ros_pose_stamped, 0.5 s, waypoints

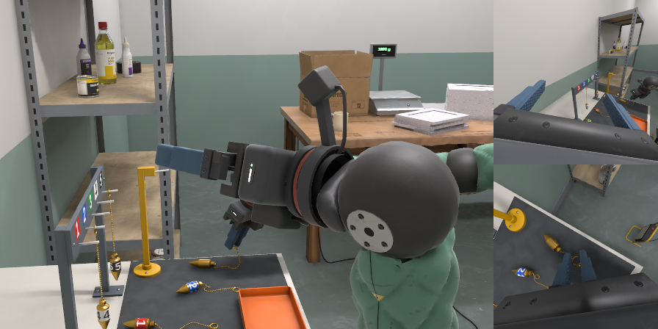R 980 -111 60, 43 2 -90, -16 -98 -10, 16. L 661 434 452, 97 -24 -7, -25 -92 -31, 110. Camera 370 860 609, 48 -82 -29, -86 -51 0
right_pose: {position: {x: 0.9795, y: -0.1110, z: 0.0600}, orientation: {x: -0.971, y: 0.091, z: -0.218, w: 0.029}}
right_gripper: {position: 0.0164}
left_pose: {position: {x: 0.6610, y: 0.4335, z: 0.4522}, orientation: {x: -0.703, y: 0.203, z: -0.681, w: 0.025}}
left_gripper: {position: 0.1100}

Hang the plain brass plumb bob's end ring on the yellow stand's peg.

right_pose: {position: {x: 1.0346, y: -0.0668, z: 0.1575}, orientation: {x: -0.908, y: -0.083, z: -0.380, w: 0.154}}
right_gripper: {position: 0.0000}
left_pose: {position: {x: 0.6614, y: 0.4335, z: 0.4520}, orientation: {x: -0.703, y: 0.203, z: -0.681, w: 0.025}}
